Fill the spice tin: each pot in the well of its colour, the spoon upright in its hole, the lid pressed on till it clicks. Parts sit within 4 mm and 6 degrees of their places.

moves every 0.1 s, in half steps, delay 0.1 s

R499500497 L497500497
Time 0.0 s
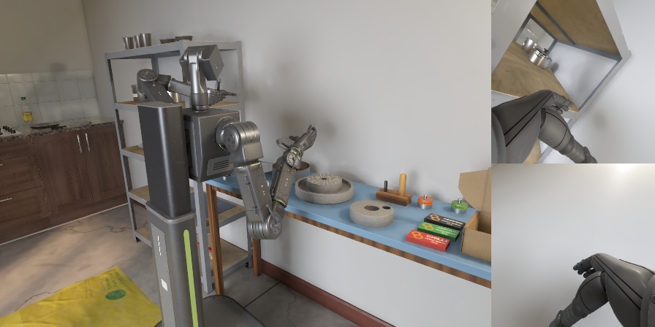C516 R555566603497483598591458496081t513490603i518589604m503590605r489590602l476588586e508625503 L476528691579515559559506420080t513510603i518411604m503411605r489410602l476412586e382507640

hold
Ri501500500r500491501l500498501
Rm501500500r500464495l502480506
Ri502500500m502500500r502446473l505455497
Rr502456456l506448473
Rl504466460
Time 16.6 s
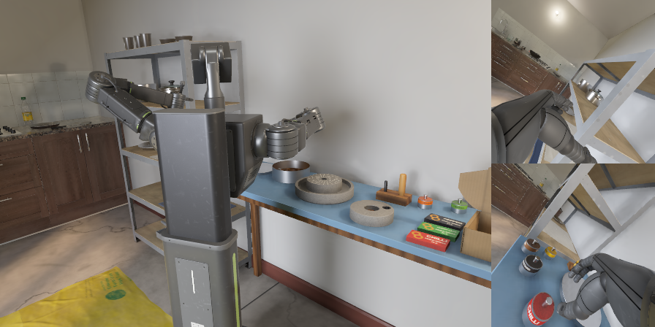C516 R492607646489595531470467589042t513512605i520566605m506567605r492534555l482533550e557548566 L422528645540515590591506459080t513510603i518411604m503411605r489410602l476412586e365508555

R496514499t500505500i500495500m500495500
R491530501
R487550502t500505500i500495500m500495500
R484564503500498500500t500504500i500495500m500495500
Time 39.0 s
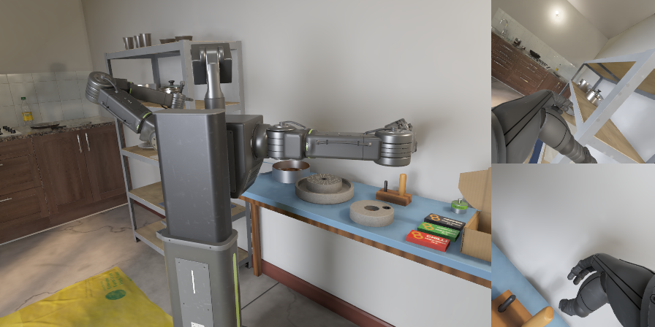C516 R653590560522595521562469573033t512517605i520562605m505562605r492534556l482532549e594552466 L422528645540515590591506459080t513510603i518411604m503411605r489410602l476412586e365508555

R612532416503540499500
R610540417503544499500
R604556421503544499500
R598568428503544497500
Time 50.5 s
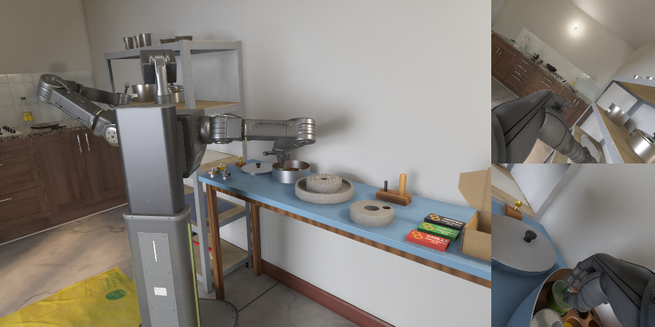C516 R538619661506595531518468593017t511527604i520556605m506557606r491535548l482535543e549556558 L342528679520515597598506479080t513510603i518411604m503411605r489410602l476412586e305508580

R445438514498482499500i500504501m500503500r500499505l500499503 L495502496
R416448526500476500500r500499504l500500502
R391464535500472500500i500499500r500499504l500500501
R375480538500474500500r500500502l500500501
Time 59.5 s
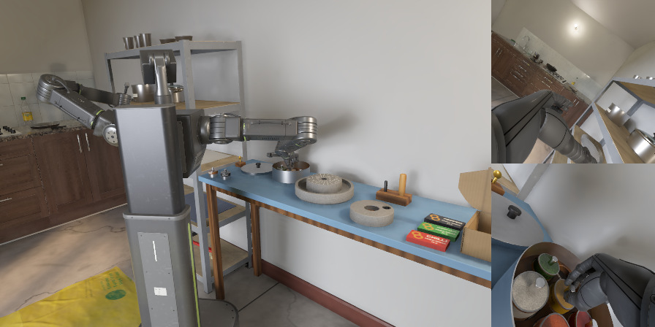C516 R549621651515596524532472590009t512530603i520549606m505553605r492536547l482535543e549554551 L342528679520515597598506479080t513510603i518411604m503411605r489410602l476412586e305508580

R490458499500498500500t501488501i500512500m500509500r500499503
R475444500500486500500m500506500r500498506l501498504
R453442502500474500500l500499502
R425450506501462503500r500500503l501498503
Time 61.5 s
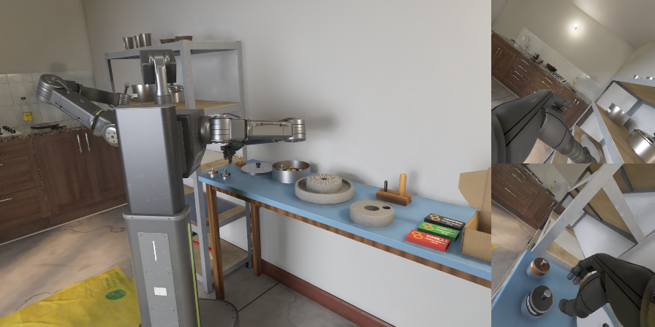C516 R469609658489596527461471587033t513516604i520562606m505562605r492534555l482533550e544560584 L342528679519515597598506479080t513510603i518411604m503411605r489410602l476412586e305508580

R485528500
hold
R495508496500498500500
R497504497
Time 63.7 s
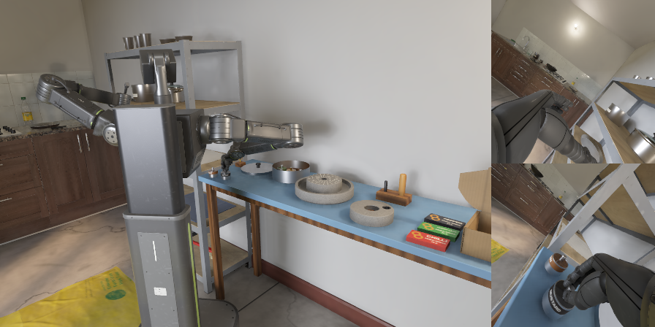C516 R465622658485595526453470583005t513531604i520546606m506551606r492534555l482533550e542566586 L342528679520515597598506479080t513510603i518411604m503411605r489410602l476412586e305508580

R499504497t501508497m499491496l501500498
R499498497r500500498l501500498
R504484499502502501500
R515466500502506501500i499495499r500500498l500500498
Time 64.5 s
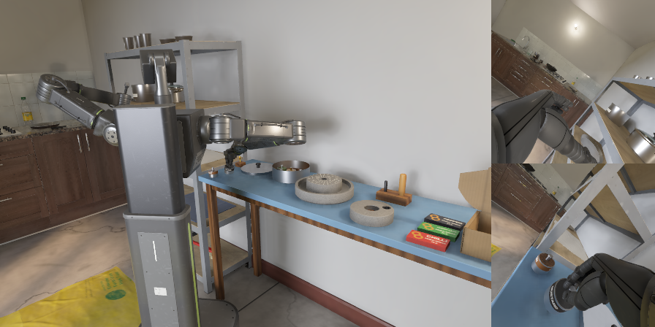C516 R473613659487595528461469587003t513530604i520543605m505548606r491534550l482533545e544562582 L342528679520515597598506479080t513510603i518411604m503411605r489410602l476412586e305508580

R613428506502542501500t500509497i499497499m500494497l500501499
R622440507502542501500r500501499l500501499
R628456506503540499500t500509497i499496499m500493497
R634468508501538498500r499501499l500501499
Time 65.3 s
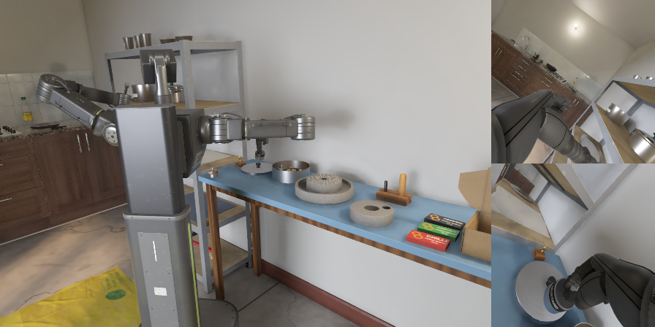C516 R514598662500595532500468595002t513531604i520543605m506548606r491536547l482535543e549554561 L342528679520515597598506479080t513510603i518411604m503411605r489410602l476412586e305508580

R638500507502528501500
R638504507500528500500
R632508508501532498500
R620512506501534498500i500497499
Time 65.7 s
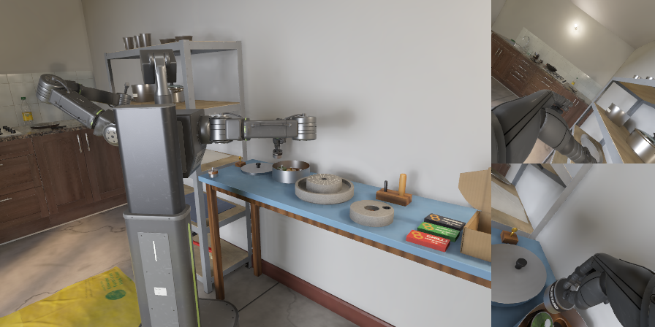C516 R537598664504595532514468594002t513531604i520543605m506548606r491536547l482535543e549553556 L342528679520515597598506479080t513510603i518411604m503411605r489410602l476412586e305508580

R591512505501532498500
R562510503503526499500
R533508502501518498500
R515506500501512498500
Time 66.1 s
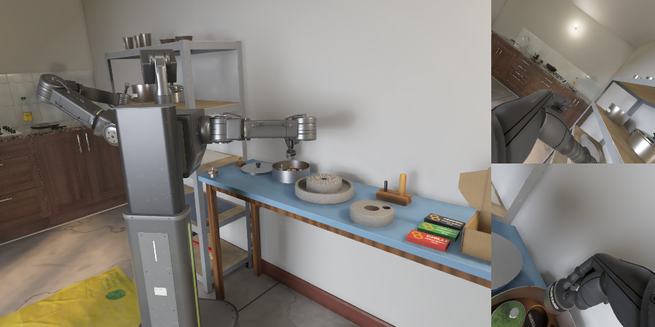C516 R552600665510595531529468590002t513531604i521542605m506548606r491536547l482535543e549553556 L342528679520515597598506479080t513510603i518411604m503411605r489410602l476412586e305508580

R504504499
Rt499509497i499499500
hold
hold
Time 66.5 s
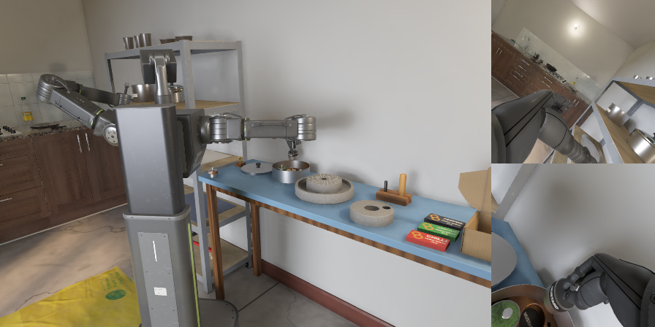C516 R553601665512595530533468589002t513531604i521543606m506548606r491536547l482535543e549553557 L342528679520515597598506479080t513510603i518411604m503411605r489410602l476412586e305508580

R496510499496500501500
R496522499491500503500
R496542501481500509500
R497558501474500511500
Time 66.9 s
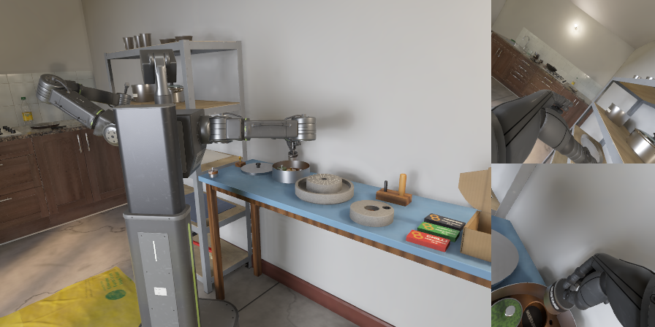C516 R553603665511596528533470590002t513531604i520543606m506548606r491536547l482535543e549554558 L342528679520515597598506479080t513510603i518411604m503411605r489410602l476412586e305508580

R496568501476500509500
R496572499484500505500
R497566497
R497556497
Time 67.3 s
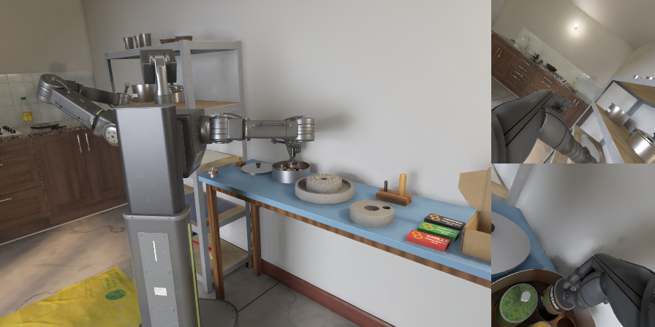C516 R553614666506599516534483592002t513531604i520543606m506548606r491536547l482535543e549556563 L342528679520515597598506479080t513510603i518411604m503411605r489410602l476412586e305508580

R497542497
R497530497500500500500
hold
hold
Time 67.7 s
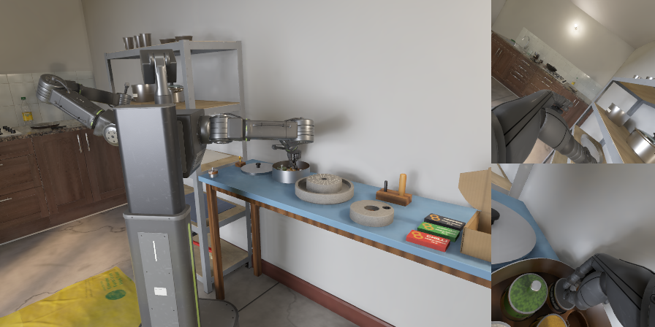C516 R553620665506599515534484593002t513531604i520543606m506548606r491536547l482535543e549557565 L342528679520515597598506479080t513510603i518411604m503411605r489410602l476412586e305508580

hold
Rt500507497m499494497
Rt500502499i500499500m500498499
R498500499t500499500i500501500m500501500
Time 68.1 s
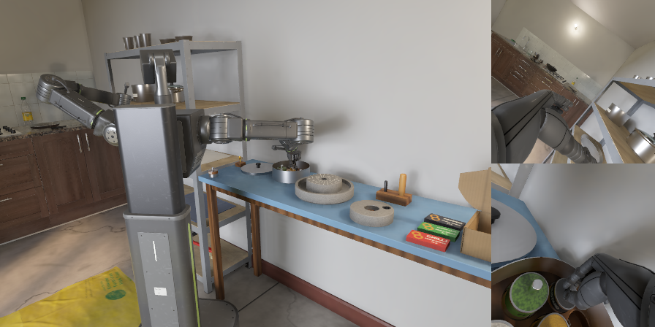C516 R553621665506599515534484593002t513531604i520543606m505549606r491536547l482535543e549558565 L342528679520515597598506479080t513510603i518411604m503411605r489410602l476412586e305508580

R496498499t500498500i500501500
R496494499t500498501i500504501m500502500
R497490497t500497500i500504500m500502499
R497476497t500494500i500509499m500506499r500499501l500499501
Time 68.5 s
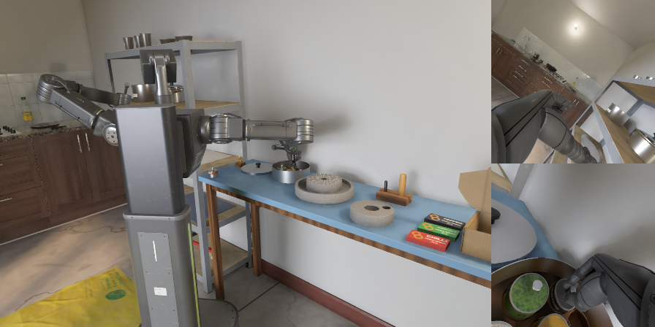C516 R553620665505599515534484593008t513528604i520545606m505551606r491536547l482535543e549558565 L342528679520515597598506479080t513510603i518411604m503411605r489410602l476412586e305508580

R492460498t500489500i500515499m500511499r500500503l500500502
R475446499502492501500t500488500i500513498m500511499r500499505l500499503
R452440500502480501500t500492501i500512500m500507500r500499503l501498503
R418450502504470501500t500497500i500506500m500502500r500498504l501498504
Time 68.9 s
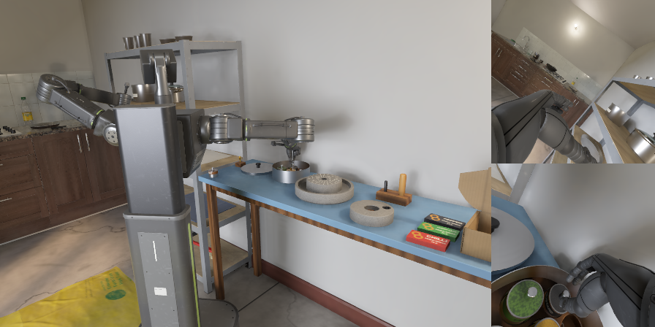C516 R551614665505599516533484593029t513518604i520558605m505562605r491535551l482534545e549556563 L342528679520515597598506479080t513510603i518411604m503411605r489410602l476412586e305508580

R393464502506464500500
R372480502506464500500r500499503l500500503
R363488503506468500500
R358494504506472502500
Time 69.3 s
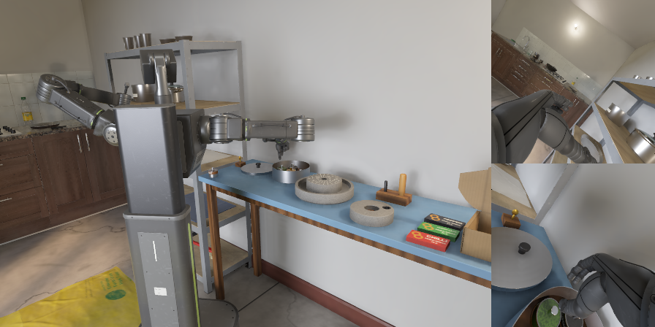C516 R535608666502598519515481597033t513517604i520562605m505562605r491533554l482533549e549555562 L342528679519515597598506479080t513510603i518411604m503411605r489410602l476412586e305508580

R356496505504474501500e495510544
R356498503504476501500e492508552
R354500505504476501500
R355500503504474501500
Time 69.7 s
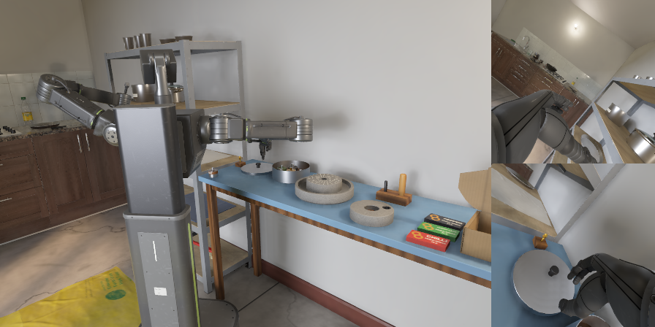C516 R512607667499598522501478598033t513517604i520562605m505562605r491533555l482533550e548557568 L342528679519515597598506479080t513510603i518411604m503411605r489410602l476412586e305508580

R356502503506472502500
R356502503506472502500
R356502503504474501500
R356500505504476501500e465522585
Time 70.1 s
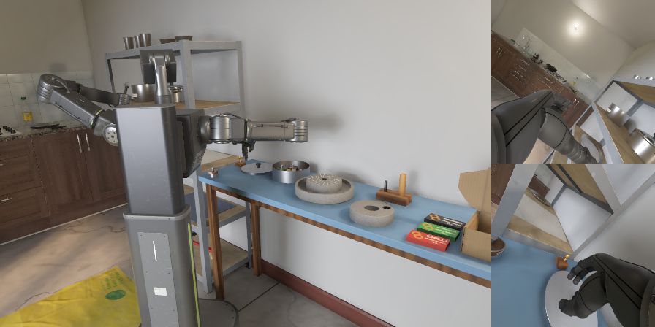C516 R490607668495597524487476596033t513517604i520562605m505562605r491533555l482533550e546560578 L342528679519515597598506479080t513510603i518411604m503411605r489410602l476412586e305508580

R356502503504478501500e461522586
R356502503504476499500e454522588
R360506505506472500500e448522584
R374508502506466500500e453522569
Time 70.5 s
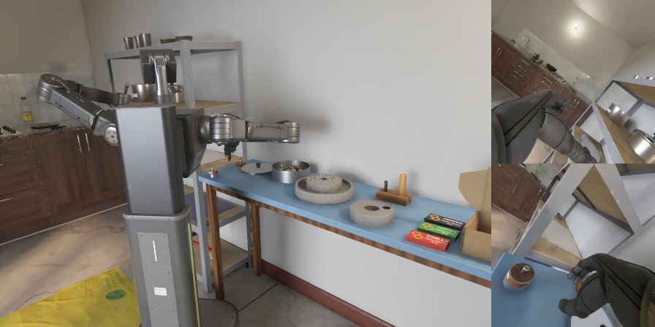C516 R467608669492597525475474593033t513517604i520562605m505562605r491533555l482533550e540564592 L342528679519515597598506479080t513510603i518411604m503411605r489410602l476412586e305508580

R393512502506464502500e461518553
R422522501506468502500e471520533
R448530500506476502500e479520519
R471532499504484501500
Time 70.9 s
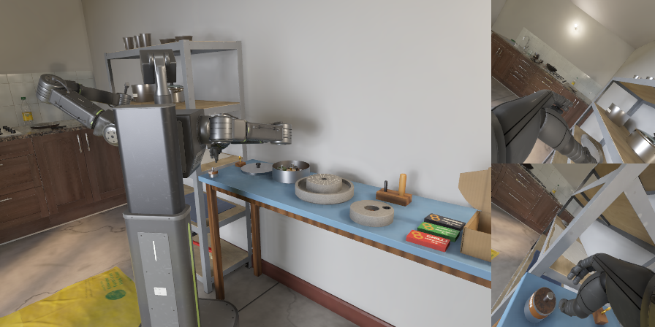C516 R450610669487596526458471586033t513517604i520562605m505562605r491533555l482533550e532567602 L342528679519515597598506479080t513510603i518411604m503411605r489410602l476412586e305508580

R486526498
hold
hold
hold
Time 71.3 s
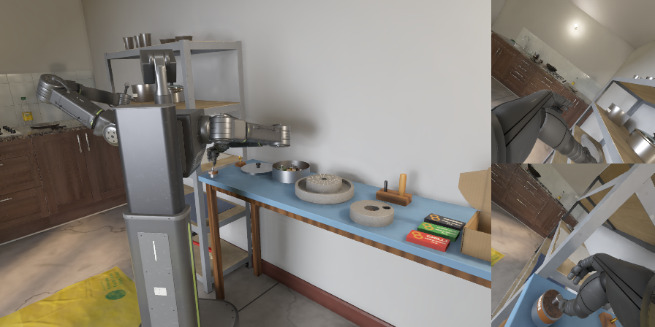C516 R448614669485595526454470584033t513517604i520562605m505562605r491533555l482533550e531569603 L342528679520515597598506479080t513510603i518411604m503411605r489410602l476412586e305508580

hold
R496514499t500502500i500497500m500497500
R497528497501498498500t500504500i500495500m500495500
R497542497i500494500m500495500
R499546497t500504500i500494500m500495500
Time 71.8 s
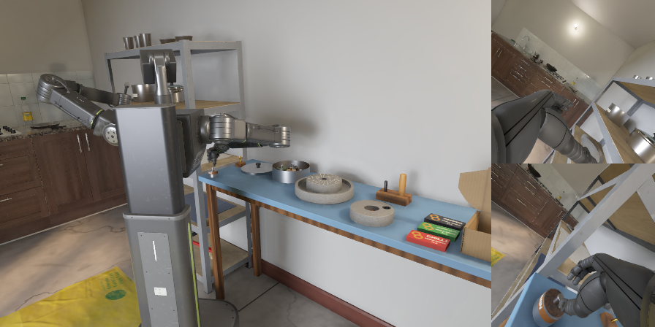C516 R448615670485595526454470583029t513518604i520560605m505560605r491533555l482533550e531570603 L342528679520515597598506479080t513510603i518411604m503411605r489410602l476412586e305508580

R499540497t500503500i500494500m500495500
R499528497t500503500i500494500m500495500
R498516499t500503500i500494500m500495500
R498512499t500502501i500494500m500495500
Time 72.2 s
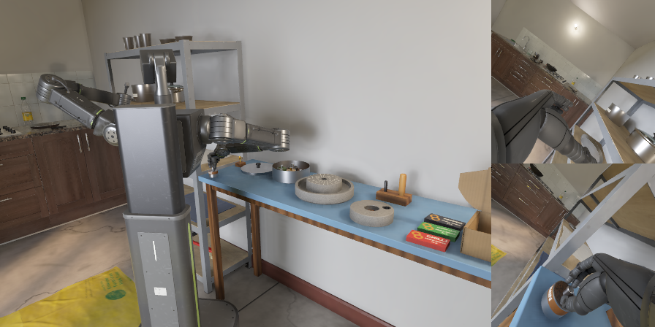C516 R448621669485595526453470583017t513523604i520553606m505554605r491533555l482533550e530574602 L342528679520515597598506479080t513510603i518411604m503411605r489410602l476412586e305507580

Rt499501501i500494500m500499500
Rt499501501i500494500
Rt499501501i499494499
Rt500497501i499497499m500498499
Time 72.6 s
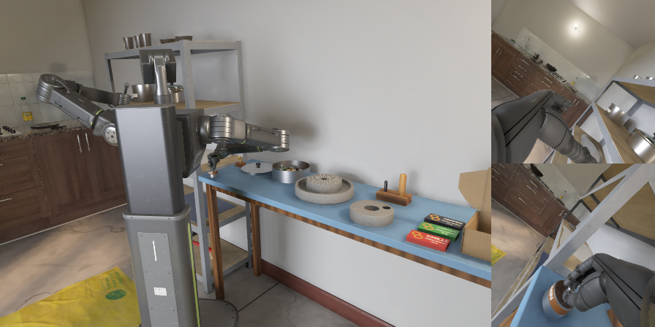C516 R448622669485595526453470583007t513530604i521547606m506552606r491533555l482533550e530574602 L342528679520515597598506479080t513510603i518411604m503411605r489410602l476412586e305507580

Rt500500499i499497499m500495499
R498506499t501504498i498495498m499493497r500501498l500500498
R498504499t501506498r500500497l501500498
R501498498i499495498
R507484498500502500500r500500498l501501498
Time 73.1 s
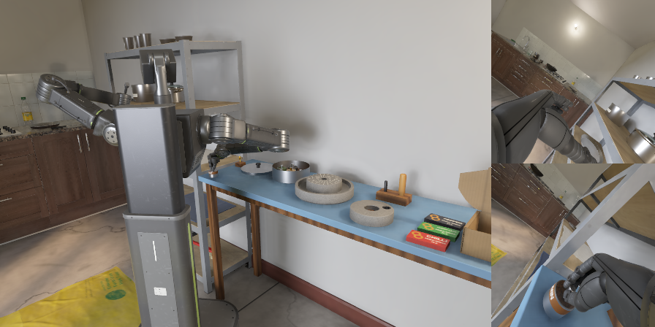C516 R448622669486595526453470583004t513531603i520544605m505551605r491534553l482533548e530574602 L342528679520515597598506479080t513510603i518411604m503411605r489410602l476412586e305507580

R518466495500504500500r500500498
R542444492502512501500t500503499i499499499m501497499r500500498l500500498
R569428488502520501500t500504499r500500498l500500498e545450457
R593420483502528501500t500505499m500496499r500500498
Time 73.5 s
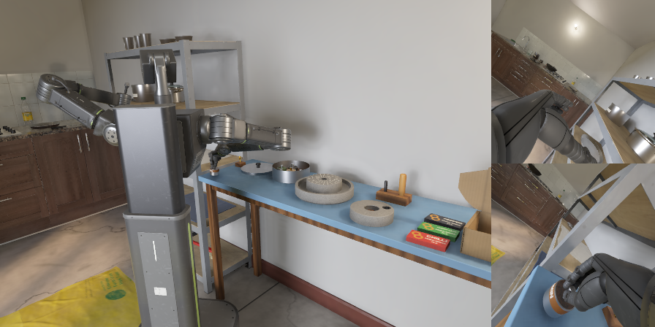C516 R451618669486595527455470584004t513530603i520543605m505550605r492534551l482534546e532572601 L342528679520515597598506479080t513510603i518411604m503411605r489410602l476412586e305508580

R608420481500534500500t500506498i500498499r500501498l500500498
R619430481500536500500t500507498i500497499m500495498r500501498l500501498
R628444479501536498500m500495498
R634458479501534498500r500501499
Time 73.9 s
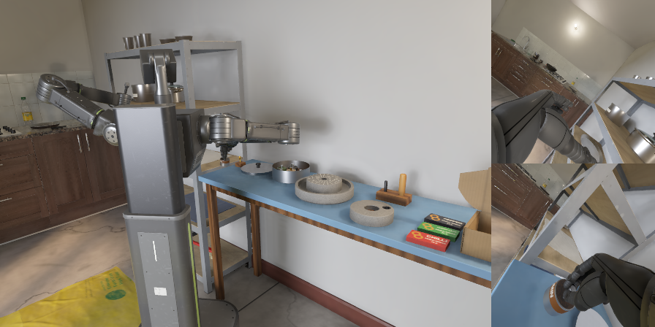C516 R467605667490595529470469590003t513531603i520543604m505550605r492534549l482534544e540564590 L342528679520515597598506479080t513510603i518411604m503411605r489410602l476412586e305507580

R639470478501532498500i499498500m500495498r500501499l500501499
R641478479500528500500t499506498
R641486477500526500500m500494498r500501499
R641492477500526500500t499507498
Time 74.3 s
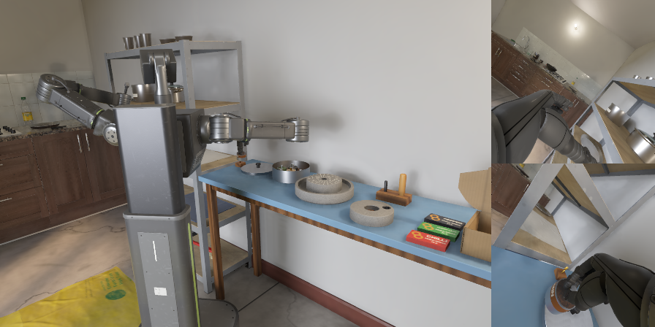C516 R489599664496595531486469594002t513532603i520542605m506550605r492535547l482535543e547558575 L342528679520515597598506479080t513510603i518411604m503411605r489410602l476412586e305507580

R641496477501526498500
R643498480501526498500t500506498i500499500
R643498480501526498500t500505499m499495498
R643500480503524499500t500506498
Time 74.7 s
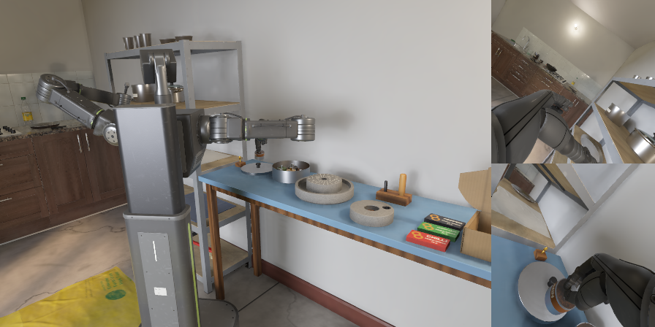C516 R513598661500595531499469595002t512532603i520542605m506550606r492536547l481535543e549554560 L342528679520515597598506479080t513510603i518411604m503411605r489410602l476412586e305508580

R643502478503522499500m499494497
R643504478500522500500t500508497i500498499
R643504478500524500500m500493497
R639506478501526498500
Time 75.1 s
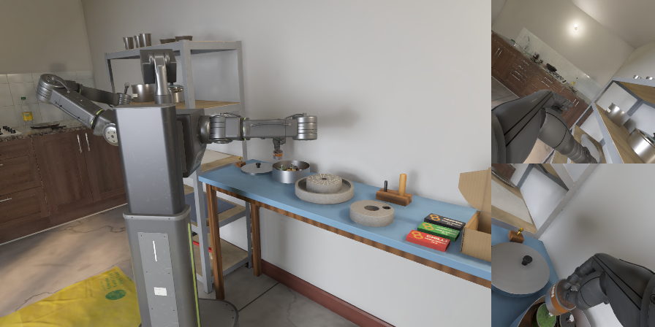C516 R536598658504595532511468594001t513532603i520542605m505550605r492536547l481535543e549551550 L342528679520515597598506479080t513510603i518411604m503411605r489410602l476412586e305508580

R630508480501528498500
R602510484503528499500
R573512487501526498500
R540510492501520498500
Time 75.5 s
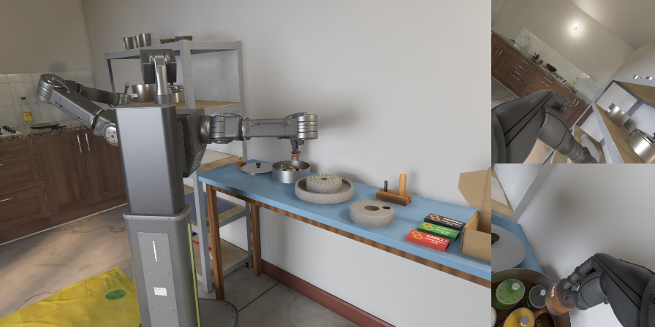C516 R558599656508595531525468592001t513532603i520541605m505550605r492536547l481535543e549550546 L342528679520515597598506479080t513510603i518411604m503411605r489410602l476412586e305508580

R520508496
hold
R501502498500504500500
hold
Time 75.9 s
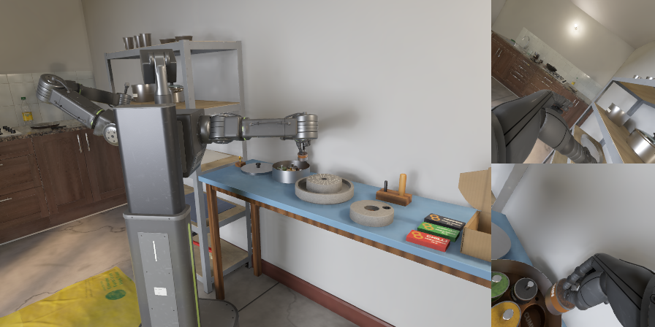C516 R564601655511595530532468589001t513532603i520541605m505550605r492536547l481535543e549550547 L342528679520515597598506479080t513510603i518411604m503411605r489410602l476412586e305508580

hold
hold
hold
R496510499496500501500
R496522499491500503500
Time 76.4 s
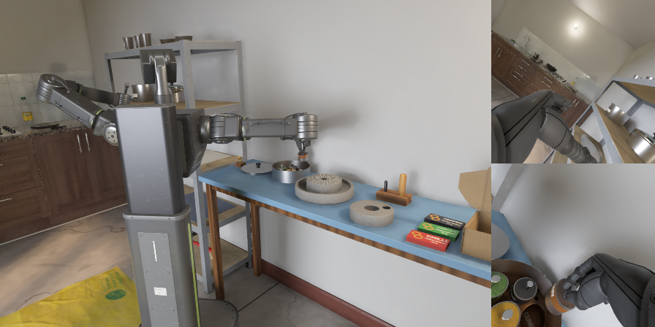C516 R564601655512595530533468589001t513532603i520541605m505550605r492536547l481535543e549550547 L342528679520515597598506479080t513510603i518411604m503411605r489410602l476412586e305508580

R494542500482500509500
R491558501476500511500
R492568500477500512500
R494572500483498507500i500500501m500492497
